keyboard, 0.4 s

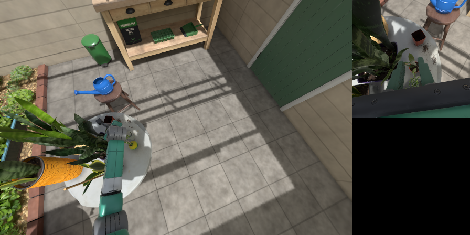R -407 704 201, -58 74 34, 39 -11 91, 28. Camera 1523, 0 93 36, 100 0 0

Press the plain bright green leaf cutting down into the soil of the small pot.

> d6 r7 s3 z2
